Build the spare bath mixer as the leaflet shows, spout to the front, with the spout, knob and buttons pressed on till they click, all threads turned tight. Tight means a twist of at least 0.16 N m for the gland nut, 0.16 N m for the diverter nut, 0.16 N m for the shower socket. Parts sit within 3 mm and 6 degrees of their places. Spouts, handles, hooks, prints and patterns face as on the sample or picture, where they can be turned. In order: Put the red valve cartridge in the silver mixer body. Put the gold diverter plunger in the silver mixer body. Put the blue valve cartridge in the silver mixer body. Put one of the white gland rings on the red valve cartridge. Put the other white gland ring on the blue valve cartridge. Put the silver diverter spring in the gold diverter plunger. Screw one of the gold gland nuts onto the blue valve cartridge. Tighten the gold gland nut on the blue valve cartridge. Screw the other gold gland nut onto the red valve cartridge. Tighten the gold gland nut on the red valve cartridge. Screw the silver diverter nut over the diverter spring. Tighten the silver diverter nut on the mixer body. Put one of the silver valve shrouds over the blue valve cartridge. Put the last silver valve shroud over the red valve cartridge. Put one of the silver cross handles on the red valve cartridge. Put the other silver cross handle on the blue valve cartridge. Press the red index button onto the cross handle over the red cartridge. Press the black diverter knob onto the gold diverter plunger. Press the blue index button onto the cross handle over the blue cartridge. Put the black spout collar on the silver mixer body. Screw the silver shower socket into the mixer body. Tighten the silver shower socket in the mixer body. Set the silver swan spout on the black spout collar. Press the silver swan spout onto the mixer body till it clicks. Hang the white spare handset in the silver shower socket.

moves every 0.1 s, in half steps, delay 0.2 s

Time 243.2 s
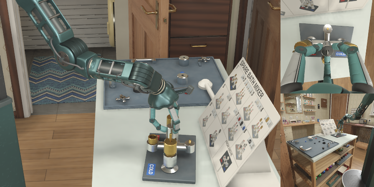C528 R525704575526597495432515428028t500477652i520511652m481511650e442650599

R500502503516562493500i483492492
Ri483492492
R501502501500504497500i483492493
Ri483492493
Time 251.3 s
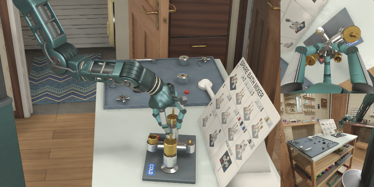C528 R525704575527596496408524470028t500477653i520511652m481511651e436655605

R501502501486454503500t500498500i501500500m499501500
R500502500475418503500t500498499i501500499m498501500
R501500499472398503500t500497499i501501499m497502500
R501498499470394504500m497502500
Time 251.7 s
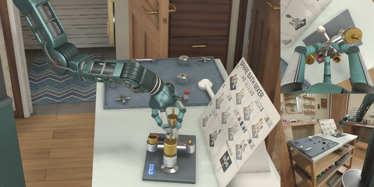C528 R525704576526596496413522455033t500475653i523513653m479512651e437653603

R501498499470394504500m499500500
R500500500472396506500
R501498501472396506500t500499500
R501498501470394507500m500500501
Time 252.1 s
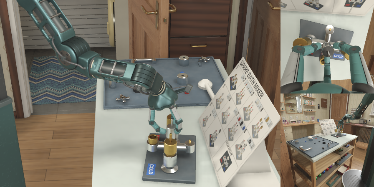C528 R525705575528596495479501402038t500472652i524514652m476514651e451641594

R500498500470396507500
R500498500470396504500i501500501m499500501
R501500501470396504500
R500500503472396506500
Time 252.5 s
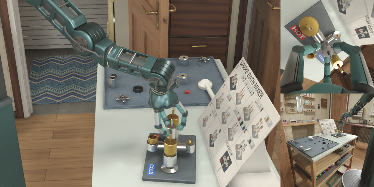C528 R525704575527596495554481418039t500471652i524514652m476514652e463628593

R500498503469396506500
R499500501469396506500
R499500501469396506500
R500500500470396504500
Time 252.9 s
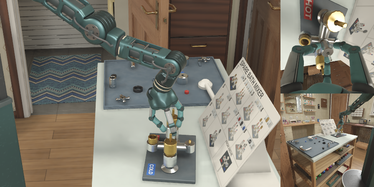C528 R526704576528596496595472485040t500471652i525514653m476514652e467627599

R500500500470396504500
R499500501469398506500
R499500501469398506500
R499500501470396504500
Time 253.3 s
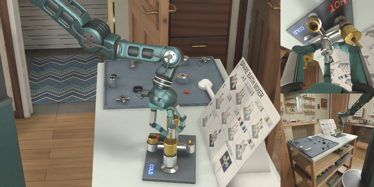C528 R526704576527596496577480561040t500471652i525514653m476514652e459639608

R497500500470394504500
R497502500470396504500
R497502500470396504500
R500500500472404503500
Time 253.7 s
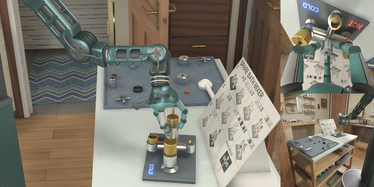C528 R526704576527596496511501599040t500471652i524514653m476514652e446650612

R500498497482440502500
R500500500492478500500
hold
hold
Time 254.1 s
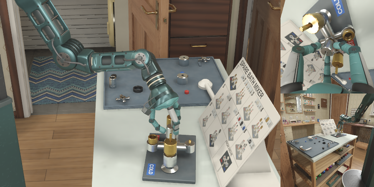C528 R525704575527596495457516589040t500471652i524514653m476514652e439655613

R500500500503502500500t500503500i497498500m502499500
Rt500505500i495497500m504498500
R499500499501504499500t500505500i495497500
R500500500503510500500t500501500i499499499m504498500
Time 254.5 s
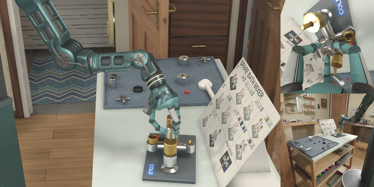C528 R526704576527596496457516589037t500473652i523513653m477513652e439655613

R501500501513544499500t500499500i500500499m504498500
R501500501524582496500t500507497i491495496m507496497
R500500500530602496500t500519492i477487488m520489489
R501500499528606497500t500528486i467481479m530483479
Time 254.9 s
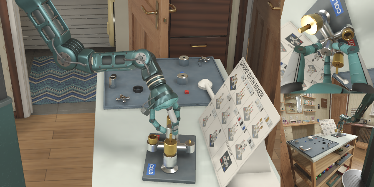C528 R525704576527596496479510597033t500474653i522513653m480511653e444652613

R500500500528604497500m530483478
R500498500530604496500t500521490i473485484m525485483
R500498500531606494500t500519492i476486486m524486485
R500498500531606494500
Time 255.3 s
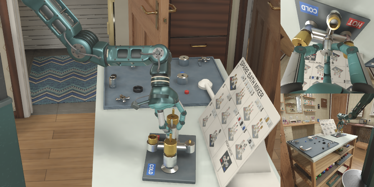C528 R526705576527596495553489584028t500477651i519511652m481511652e457641609

R500498503531604494500i475486485m525486484
R500500503530604493500
R501500501530604493500t500520491i474486484m527484482
R501500501532604493500t500519492i475486485m525485484
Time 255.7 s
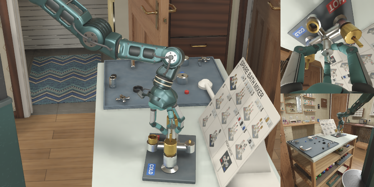C528 R525704575527596495595475519028t500477651i519511652m481511652e466628601

R501500501532606493500i475487485
R501502501530606493500i474486484
R501502501530604493500
R501500501531604491500t500520491i472485482m525485484
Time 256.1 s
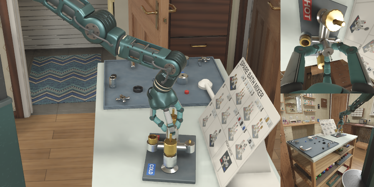C528 R525704575526596495577476442028t500477651i520511653m481511652e466625594

R503500503531604491500t500522489i469484479m528484482
R501500504531604491500t500522490i470484480m526485484
R501500504531606491500t500523489i469484479m527484483
R501502504530606490500t500525487i466482475m529483481
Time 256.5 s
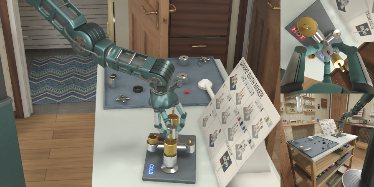C528 R525704575525597495512491401028t500477652i520511653m482511650e454638593

R501502504530606490500t500527485i464481473m531482479
R506500503528606491500i463481473m529483480
R504500501530606493500i463481472
R507500501528602491500i463481472
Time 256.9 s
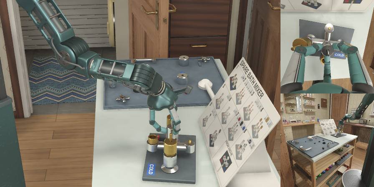C528 R525705575526596495448510415027t500477652i520512653m483510650e444648597

R508498497516566493500i462480473m526485483
Ri462480473m526485483
Ri461479471
Ri461479471m527486483
